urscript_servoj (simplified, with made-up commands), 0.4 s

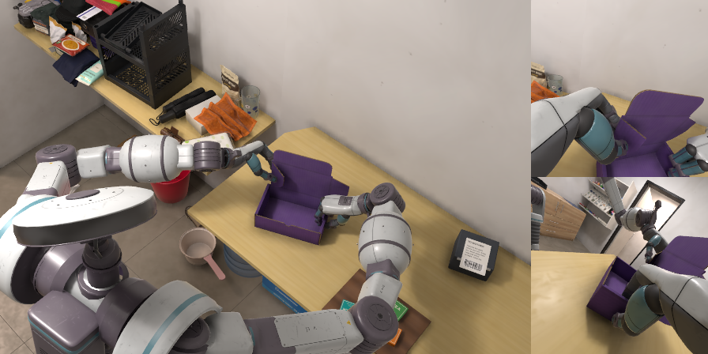R joints 72 38 -67 65 120 -78 -91, 730 -172 937, -2 27 -96, -25 93 26, 0, tips 21 43 153, 25 69 154, 9 57 76. L joints 60 44 -62 109 29 -47 102, 738 30 1041, 21 -71 -67, -96 -28 -1, 13, tips 21 -36 152, 29 -69 154, 6 -70 154. Torso joints 550. Base. Camera -294 -599 2486, 53 34 -77, 57 -82 3
right: servoj([1.2536, 0.6591, -1.1694, 1.1321, 2.1023, -1.3545, -1.5929])
right: rq_move(255)
right: set_thumb([0.021, 0.043, 0.153])
right: set_index([0.025, 0.069, 0.154])
right: set_middle([0.009, 0.057, 0.076])
left: servoj([1.0542, 0.7627, -1.0797, 1.9084, 0.5080, -0.8279, 1.7737])
left: rq_move(227)
left: set_thumb([0.021, -0.036, 0.152])
left: set_index([0.029, -0.069, 0.154])
left: set_middle([0.006, -0.070, 0.154])
set_torso([0.550])
set_base([0.000, 0.000, 0.0000])

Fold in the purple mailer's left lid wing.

right: servoj([1.2459, 0.6442, -1.1760, 1.1012, 2.1012, -1.3618, -1.6038])
right: set_thumb([0.022, 0.051, 0.150])
right: set_index([0.026, 0.064, 0.152])
right: set_middle([0.009, 0.056, 0.078])
left: servoj([1.0279, 0.9161, -1.0713, 1.9737, 0.5733, -0.7447, 1.7527])
left: rq_move(144)
left: set_thumb([0.021, -0.018, 0.154])
left: set_index([0.030, -0.092, 0.154])
left: set_middle([0.006, -0.093, 0.154])
set_base([0.000, 0.000, -0.0004])
